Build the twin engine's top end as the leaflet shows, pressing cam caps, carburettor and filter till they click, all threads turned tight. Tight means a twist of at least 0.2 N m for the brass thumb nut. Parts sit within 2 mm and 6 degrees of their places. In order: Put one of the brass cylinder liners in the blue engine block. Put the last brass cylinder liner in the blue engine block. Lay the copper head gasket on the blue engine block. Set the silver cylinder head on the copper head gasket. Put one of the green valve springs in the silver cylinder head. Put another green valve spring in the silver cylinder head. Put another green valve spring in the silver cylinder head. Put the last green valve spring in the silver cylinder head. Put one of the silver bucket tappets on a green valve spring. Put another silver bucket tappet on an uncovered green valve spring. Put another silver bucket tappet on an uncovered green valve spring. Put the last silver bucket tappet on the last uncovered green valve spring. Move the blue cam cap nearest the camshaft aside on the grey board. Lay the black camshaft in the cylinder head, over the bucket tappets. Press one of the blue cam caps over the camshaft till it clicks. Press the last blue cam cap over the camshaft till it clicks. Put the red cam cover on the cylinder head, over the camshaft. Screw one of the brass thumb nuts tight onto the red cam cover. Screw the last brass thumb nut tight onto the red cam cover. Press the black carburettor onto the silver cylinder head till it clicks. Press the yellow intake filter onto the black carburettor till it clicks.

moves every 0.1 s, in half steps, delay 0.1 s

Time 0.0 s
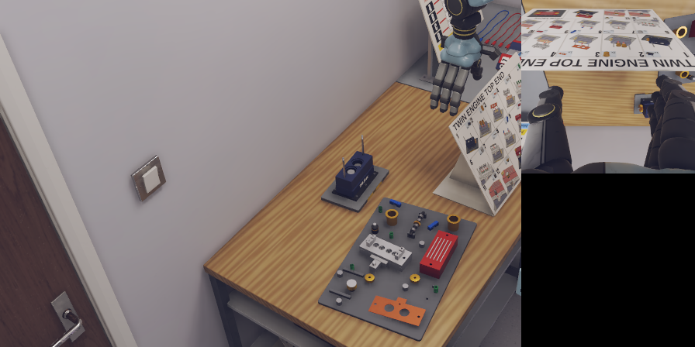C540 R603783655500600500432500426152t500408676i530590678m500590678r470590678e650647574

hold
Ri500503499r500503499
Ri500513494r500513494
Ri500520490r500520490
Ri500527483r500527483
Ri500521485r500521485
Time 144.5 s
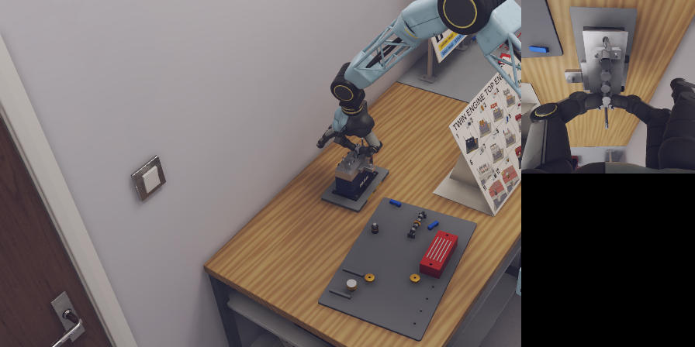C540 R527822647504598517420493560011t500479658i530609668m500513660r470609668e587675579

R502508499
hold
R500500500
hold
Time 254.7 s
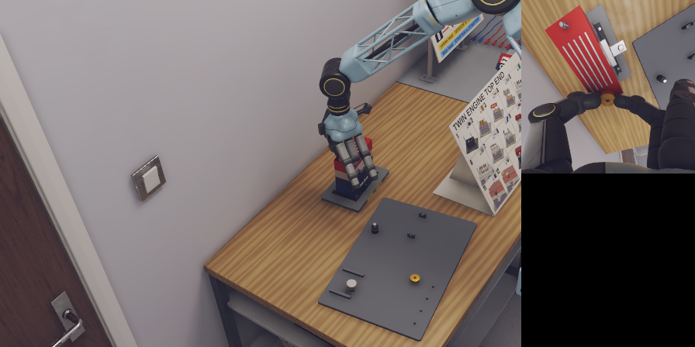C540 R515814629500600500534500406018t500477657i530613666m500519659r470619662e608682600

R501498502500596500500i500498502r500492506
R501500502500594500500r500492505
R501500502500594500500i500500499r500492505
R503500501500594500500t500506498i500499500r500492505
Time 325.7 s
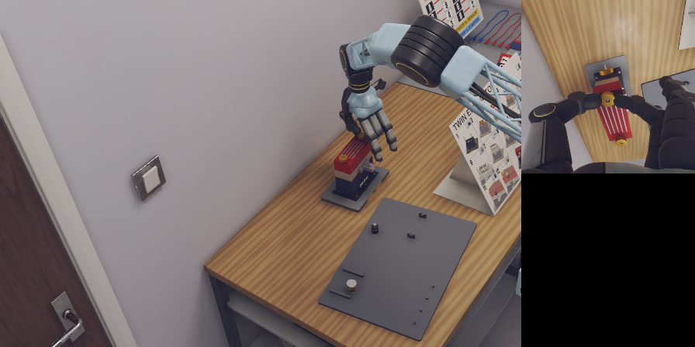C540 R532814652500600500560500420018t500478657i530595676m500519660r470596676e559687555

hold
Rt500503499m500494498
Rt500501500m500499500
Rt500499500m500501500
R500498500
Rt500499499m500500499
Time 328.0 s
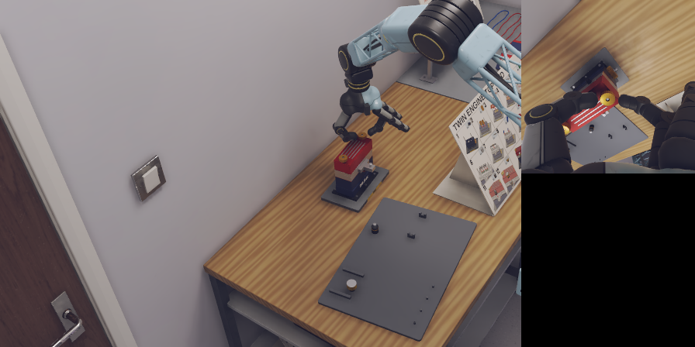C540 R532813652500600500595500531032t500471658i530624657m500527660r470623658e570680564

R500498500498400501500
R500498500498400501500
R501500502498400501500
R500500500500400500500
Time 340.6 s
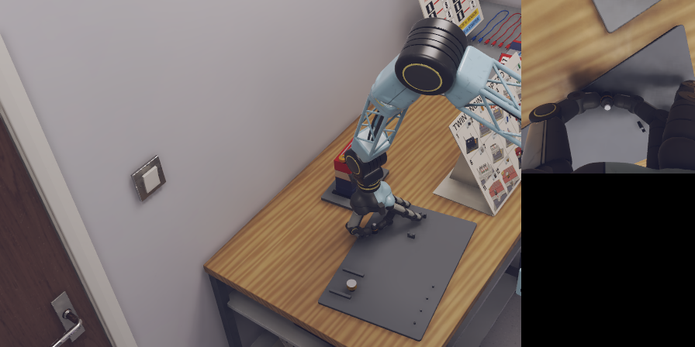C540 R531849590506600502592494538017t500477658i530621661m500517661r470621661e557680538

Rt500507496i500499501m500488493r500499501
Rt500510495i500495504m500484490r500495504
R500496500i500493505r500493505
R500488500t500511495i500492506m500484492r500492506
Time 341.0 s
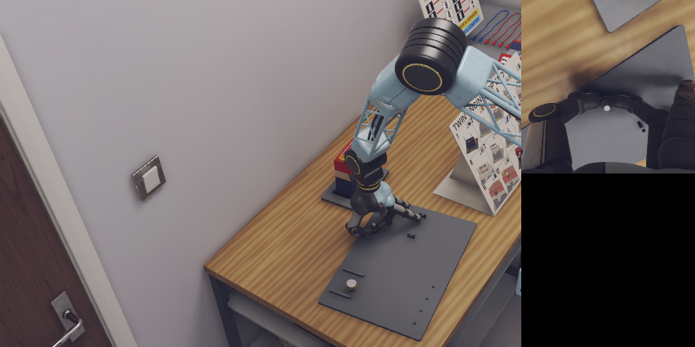C540 R531849590506600502592494538014t500478657i530618663m500515659r470618663e557680538

R500476500i500492505r500492505
R500460500i500492505r500492505
R501448502i500494504r500494504
R501444506i500493504r500493504
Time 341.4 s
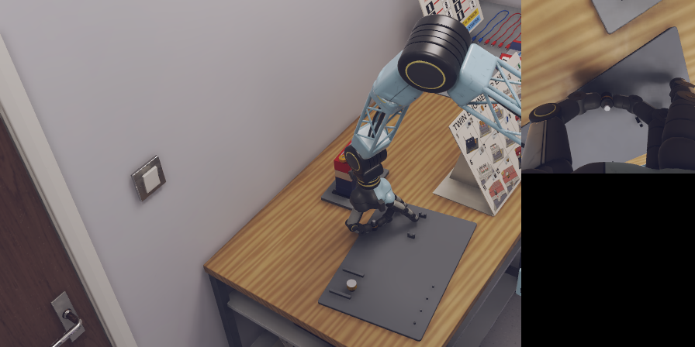C540 R531845590506600502592494538013t500478657i530607670m500515659r470607670e559677536

R502440524500494500500
R506436552500484500500
R505434575498474501500i500497501r500497501
R506440588498466501500
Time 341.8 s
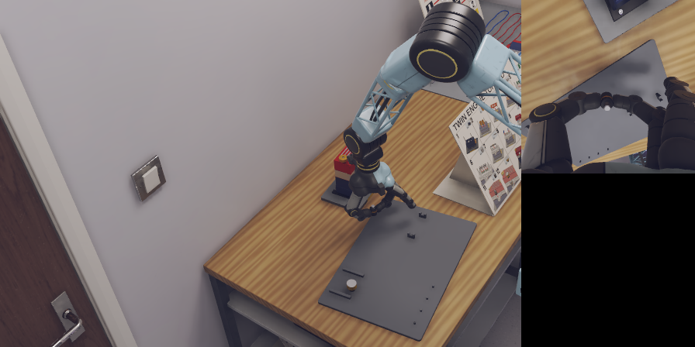C540 R532833594505600503591494542013t500478657i530601674m500515659r470601674e565670535

R507446595499464498500i500497501r500497501
R508452596499462498500i500496502r500496502
R507458599500462500500
R509464603500462500500
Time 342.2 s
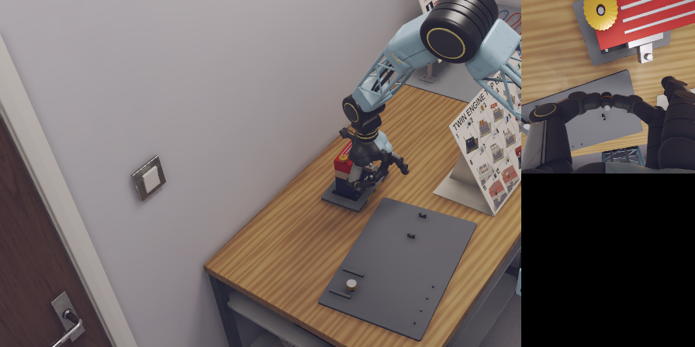C540 R533822612505600503578494563013t500478657i530597675m500515659r470597675e572667545

R508476592500468500500
R506490568500480500500
R503502542
R501508518501498502500
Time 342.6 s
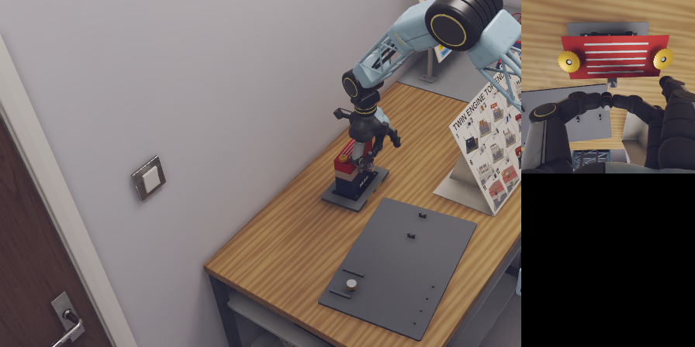C540 R535816631504600504562495578013t500478657i530595676m500515659r470595676e576668556

R499508507
R501506502
hold
hold
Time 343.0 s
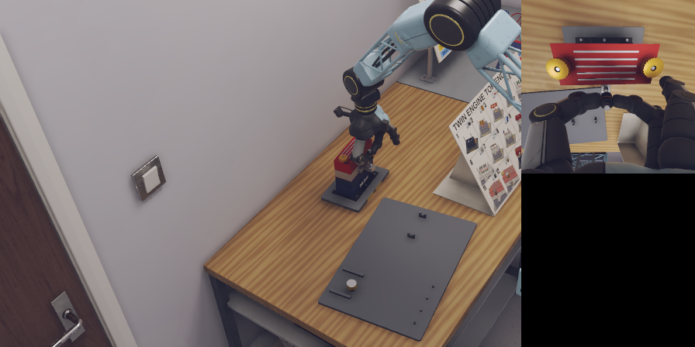C540 R535818633503600504561495579013t500478657i530595676m500515659r470595676e576670558

hold
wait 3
R500502500
R500506500
R500510500
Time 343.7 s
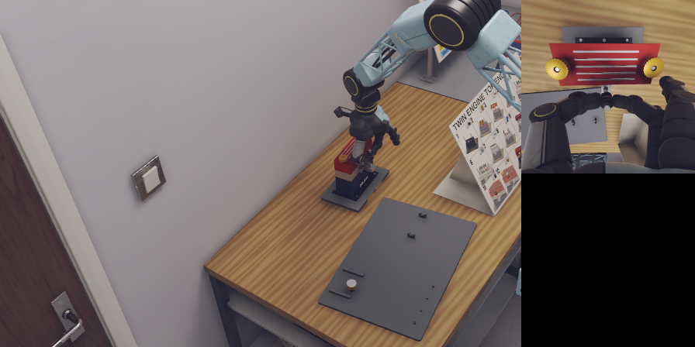C540 R535818633503600504561495579013t500478657i530595676m500515659r470595676e576670558

R500510500501500502500
R500510500
R500508500
R500510500
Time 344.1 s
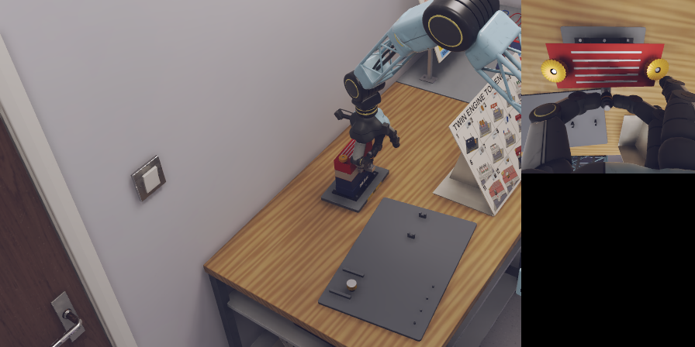C540 R535820633502600505561495579013t500478657i530595676m500515659r470595676e575670558

R500510500
R500510500
R500510500
R500510500
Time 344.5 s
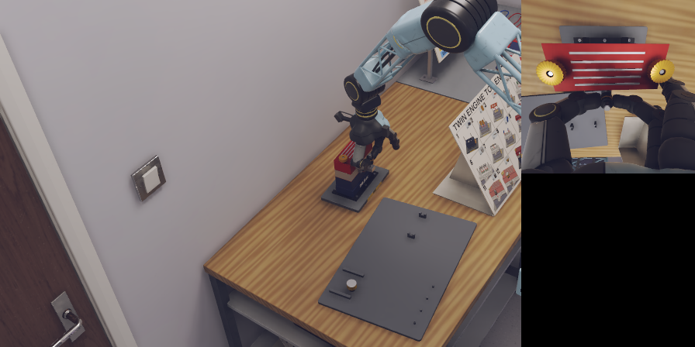C540 R535822633502600505561495579013t500478657i530595676m500515659r470595676e575671559

R502510499
R500510500
R500510500
R500510500
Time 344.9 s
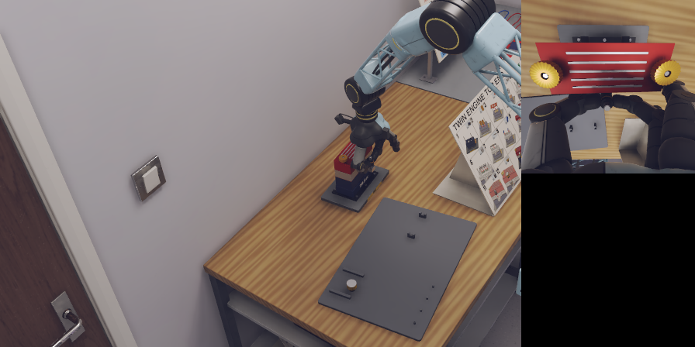C540 R535824633502600505561495579013t500478657i530595676m500515659r470595676e574672560

R500510500
R500510500
R500510500
R500514500t500509496
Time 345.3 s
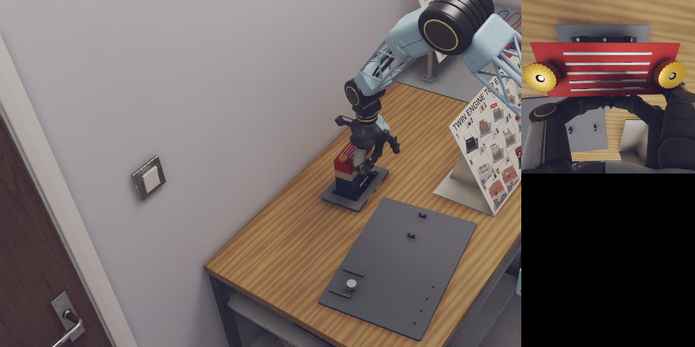C540 R535826633502600505561495579013t500479657i530595676m500515659r470595676e574673560

R500518500
R500520500
R500522500500498500500
R498500501500500500500
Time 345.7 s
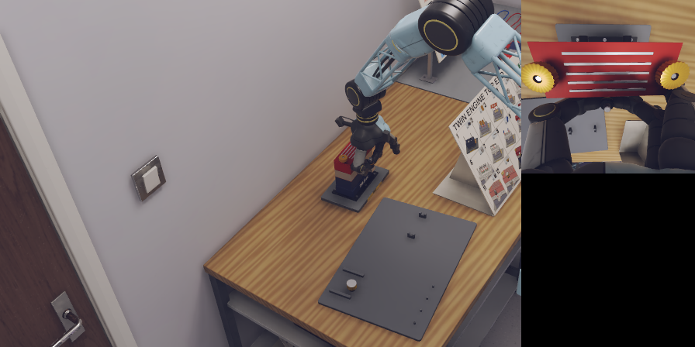C540 R535826633502600505561495579013t500479656i530595676m500515658r470595676e573674561

hold
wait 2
R498504501
hold
Rt500508497m500487494
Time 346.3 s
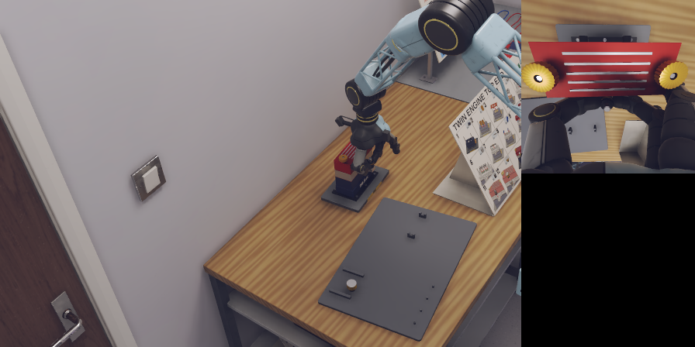C540 R535826633502600505561495579014t500478657i530595677m500515659r470595676e574673561

R500502500t500503499m500495498
Rt500499500m500499500
R498500501m500501500
R498498501t500499500
R500492500t500499500
R500482500t500497500m500502500
R501472497t500493500i500508496m500508500r500508496
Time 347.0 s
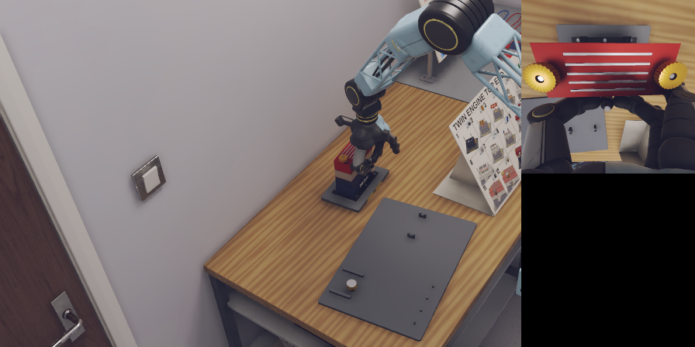C540 R535826633502600505561495579018t500476657i530595677m500517660r470595676e574673560

R504468491500498500500t500490501i500517491m500513500r500517491
R513476465500494500500t500489501i500518489m500513500r500517490
R522490437500490500500t500490504i500515490m500511501r500515490
R527504400499478498500t500494502i500512491m500506501r500511491
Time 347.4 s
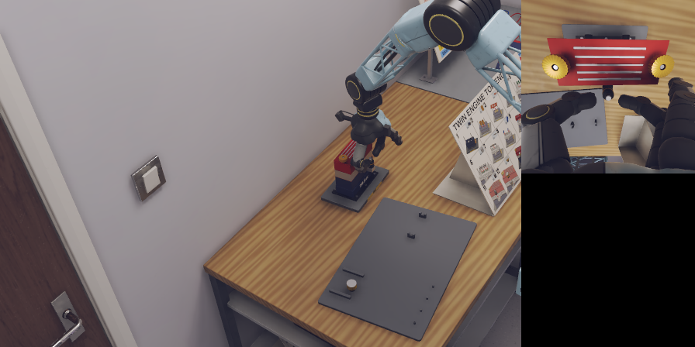C540 R536820631502600505560495580038t500468657i530610669m500529660r470610669e576669557

R528512379499466498500t500498500i500510492r500511491
R521520365499458498500i500506494
R512524362499456498500i500504496
R498528361497456499500
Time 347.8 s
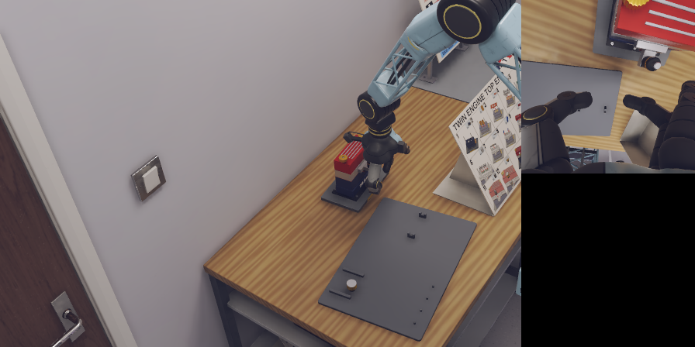C540 R541822608501600506543495590048t500463658i530622659m500534661r470623659e581661548

R486530364497458499500r500501499
R471530367497458499500
R459534369499456498500
R446534374500456500500
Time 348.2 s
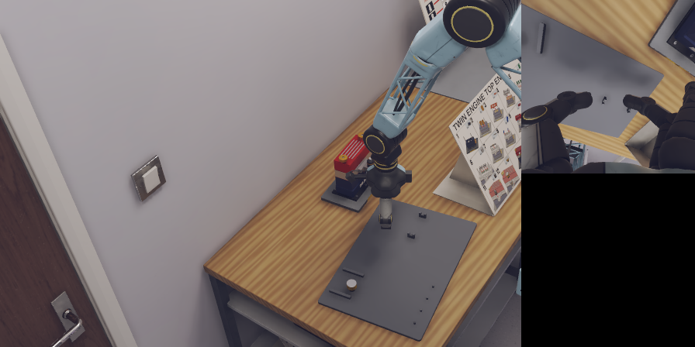C540 R538828581500600505514495599048t500463658i530624657m500535661r470624657e580658539

R435534380500458500500
R423532387498458501500
R416532396499458498500
R422528413500462500500
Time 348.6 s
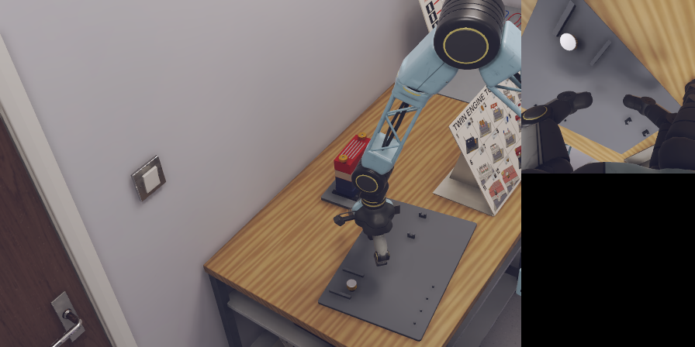C540 R526835557499600505483495598048t500463658i530624657m500535661r470625657e571662527

R434522431500470500500
R452514456498484501500
R467508475
R482504487
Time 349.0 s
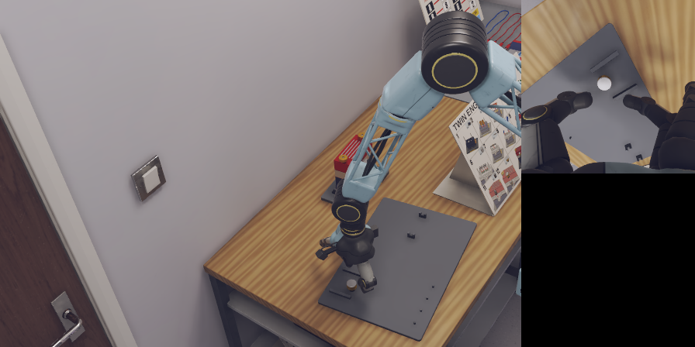C540 R512840542499600505463495593048t500463658i530624657m500535661r470625657e564668520

R492502493
hold
hold
hold
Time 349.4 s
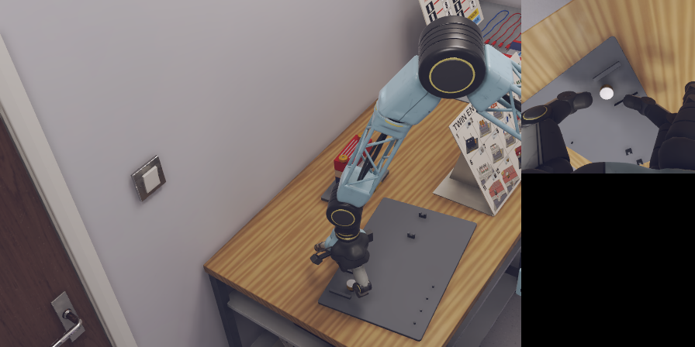C540 R509840540499600505463495593048t500463658i530624657m500535661r470625657e562669519

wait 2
R502510499t500503500m500497500
R502522499t500505500m500495500
R501532502
R499532503m500495500
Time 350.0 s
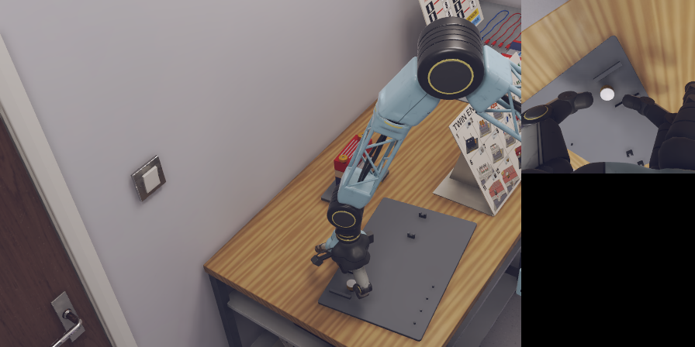C540 R510842540499600504463495593044t500465658i530624657m500532660r470625657e561671519

R501528502t500504500m500495500
R502520499t500506500m500495500
R500512500m500495500
R500508500m500495500
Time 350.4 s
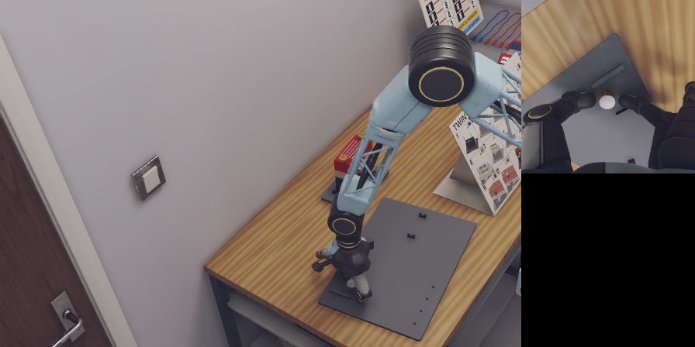C540 R510848540499600504463495593033t500470658i530624657m500526660r470625657e558675520

Rt500503500m500495500
Rt500503500m500495500
Rt500504499m500495499
Rt500500499m500499499
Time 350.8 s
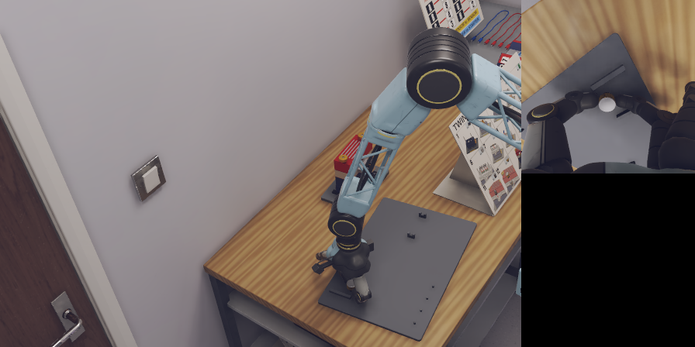C540 R510849540498600504463495593024t500473659i530624657m500521661r470625657e557675520

Rt500503498i500498502m500494497r500497502
Rt500507496i500494505m500487493r500493506
Rt500510495i500493506m500483491r500492506
R500494500i500492506m500485492r500492506
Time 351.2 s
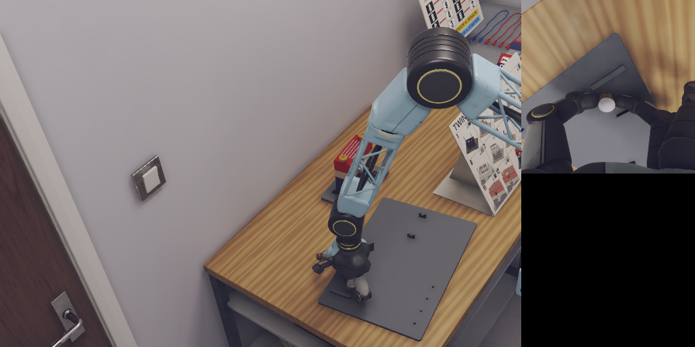C540 R510849540498600504463495593020t500475658i530622659m500518659r470621659e557675520

R500486500t500511495i500492506m500484492r500492506
R504480503i500492506r500492505
R507480505i500492505r500492505
R522474520500504500500i500492505r500492505
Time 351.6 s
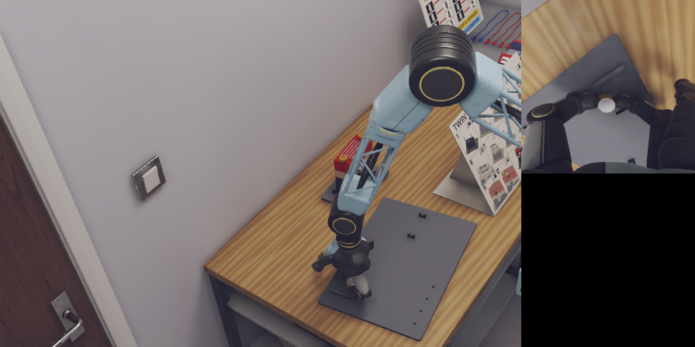C540 R510847540498600504463495593019t500475657i530613666m500518659r470611667e559674520

R546466541500510500500i500492505r500492505
R568458565500520500500i500492505r500492504
R580454586500532500500i500492504r500492504
R582454598500540500500i500494503r500493503
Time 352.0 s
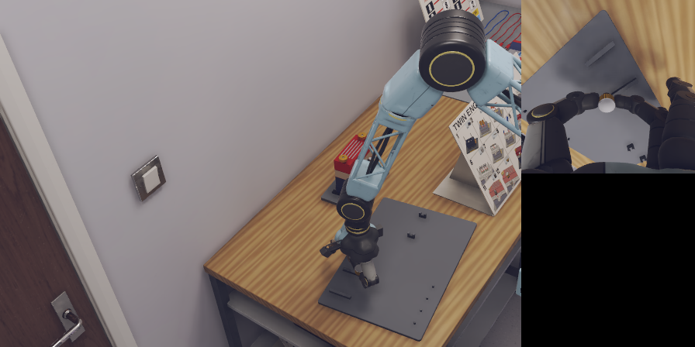C540 R518840548498600505469495595019t500475657i530603673m500518659r470601673e565667524

R579454609499544498500i500495502
R569456615499542498500
R558458621499542498500e547476556
R547458625500542500500
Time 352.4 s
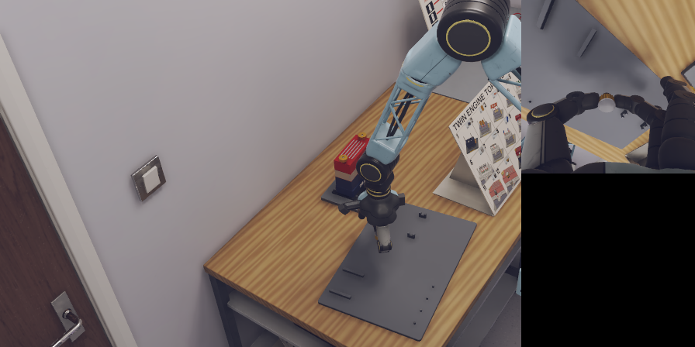C540 R533831569500600505498495600019t500475657i530596676m500518659r470595676e576659534

R535458632500544500500
R520460633501542497500
R506460634501542497500
R493462635502542499500
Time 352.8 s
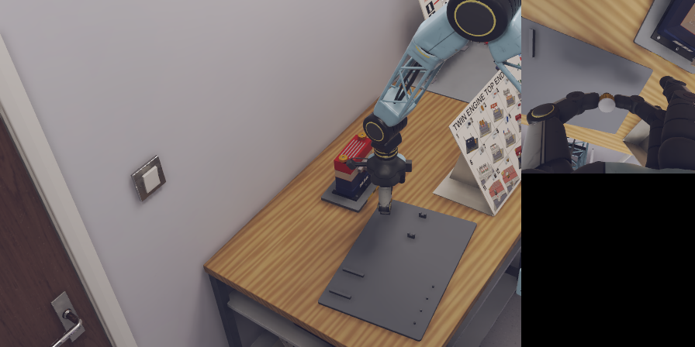C540 R541823594501600504527496596019t500475657i530595676m500518659r470595676e583657544

R485464637502542499500
R478468625502538499500
R474476601502532499500
R477482574503522501500
